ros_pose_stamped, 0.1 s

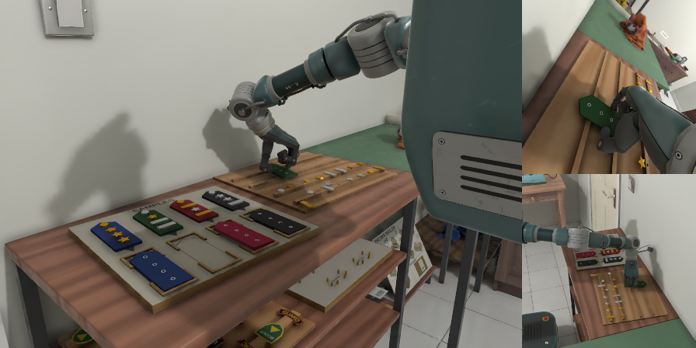R 658 -309 865, 0 -1 -100, -20 -98 1, 25, tips 17 19 107, 17 75 108, 6 44 67, -10 40 60, -21 40 54. Base. Camera -37 399 1175, 70 -65 -30, -68 -73 -1
pose: {position: {x: 0.6582, y: -0.3094, z: 0.8655}, orientation: {x: 0.995, y: -0.099, z: 0.000, w: 0.003}}
gripper: {position: 0.0254}
thumb: {thumb_x: 0.0172, thumb_y: 0.0189, thumb_z: 0.1069}
index: {index_x: 0.0166, index_y: 0.0750, index_z: 0.1080}
middle: {middle_x: 0.0061, middle_y: 0.0437, middle_z: 0.0672}
ring: {ring_x: -0.0101, ring_y: 0.0404, ring_z: 0.0596}
little: {little_x: -0.0212, little_y: 0.0400, little_z: 0.0537}
base: {forward: 0.0000, left: 0.0000, turn_left: 0.000}

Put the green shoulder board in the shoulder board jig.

pose: {position: {x: 0.6579, y: -0.3090, z: 0.8679}, orientation: {x: 0.995, y: -0.099, z: 0.000, w: 0.003}}
gripper: {position: 0.0106}
thumb: {thumb_x: 0.0172, thumb_y: 0.0290, thumb_z: 0.1039}
index: {index_x: 0.0182, index_y: 0.0637, index_z: 0.1039}
middle: {middle_x: 0.0061, middle_y: 0.0436, middle_z: 0.0647}
ring: {ring_x: -0.0102, ring_y: 0.0410, ring_z: 0.0579}
little: {little_x: -0.0209, little_y: 0.0405, little_z: 0.0527}
base: {forward: 0.0000, left: -0.0001, turn_left: 0.000}
